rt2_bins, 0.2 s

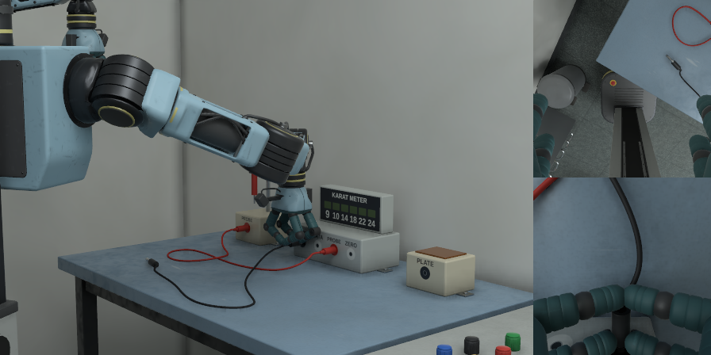R 543 -345 26, 2 1 -100, 50 87 1, 0, tips 19 -5 108, 19 8 108, -19 10 108, -19 -12 108. L 400 60 350, 0 0 -100, 1 -100 0, 112, tips 19 66 131, 19 -66 131, -19 -66 131, -19 66 131. Base. Camera -1164 -966 435, 92 36 -14, 37 -93 0

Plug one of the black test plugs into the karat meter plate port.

0 127 129 127 128 128 128 227 128 116 130 128 138 130 128 136 130 128 122 130 129 128 128 128 128 128 0 128 128 128 128 128 128 128 128 128 128 128 128 128 128 128
